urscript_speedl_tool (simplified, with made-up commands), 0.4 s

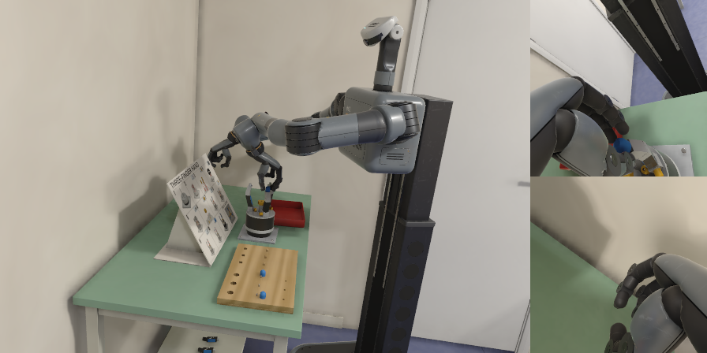R -164 510 1792, 1 100 0, -99 1 16, 7, tips 17 30 107, 25 63 109, 6 44 75, -13 40 67. L 49 468 1445, -4 100 4, -92 -2 -40, 21, tips 16 -28 124, 25 -65 125, 6 -65 124, -13 -40 66. Base. Camera 679, 2 29 96, 100 -8 0

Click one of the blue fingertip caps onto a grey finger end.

right: speedl(in_tool([0.000, 0.000, 0.000, 0.00, 0.00, 0.00]), a=5)
right: rq_move(237)
right: set_thumb([0.000, 0.000, 0.000])
right: set_index([0.000, 0.000, 0.000])
right: set_middle([0.000, 0.000, 0.000])
right: set_ring([0.000, 0.000, 0.000])
left: speedl(in_tool([0.001, 0.001, -0.028, 0.02, -0.02, 0.00]), a=5)
left: rq_move(198)
left: set_thumb([0.000, 0.000, 0.000])
left: set_index([0.000, 0.000, 0.000])
left: set_middle([0.000, 0.000, 0.000])
left: set_ring([0.001, 0.000, 0.002])
set_base([0.000, 0.000, 0.000])
